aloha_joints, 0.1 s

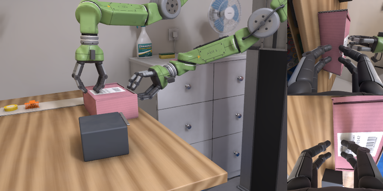R joints -2 52 -11 53 145 107 -25, 686 -177 103, 10 -1 -99, -99 11 -10, 26, tips 18 -19 147, 18 23 148, -18 23 148, -18 -19 146. L joints -59 -3 39 34 84 59 84, 521 -161 68, 94 -8 -34, 34 -4 94, 17, tips 18 16 146, 18 -16 147, -18 -17 147, -18 17 146. Torso joints 808. Base. Camera 959 686 310, -47 -84 -27, -86 50 -5
[-1.028, -0.054, 0.680, 0.600, 1.462, 1.027, 1.462, 0.13, 0.018, 0.016, 0.146, 0.018, -0.016, 0.147, -0.018, -0.017, 0.147, -0.018, 0.017, 0.146, -0.042, 0.916, -0.198, 0.925, 2.533, 1.866, -0.438, 0.21, 0.018, -0.019, 0.147, 0.018, 0.023, 0.148, -0.018, 0.023, 0.148, -0.018, -0.019, 0.146, 0.808, 0.000, 0.000, 0.000]

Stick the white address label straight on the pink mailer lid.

[-1.004, -0.015, 0.619, 0.583, 1.444, 0.962, 1.529, 0.13, 0.018, 0.016, 0.146, 0.018, -0.016, 0.147, -0.018, -0.017, 0.147, -0.018, 0.016, 0.146, -0.052, 0.907, -0.197, 0.931, 2.534, 1.861, -0.426, 0.19, 0.018, -0.019, 0.147, 0.018, 0.020, 0.147, -0.018, 0.019, 0.147, -0.018, -0.019, 0.146, 0.808, 0.000, 0.000, 0.000]
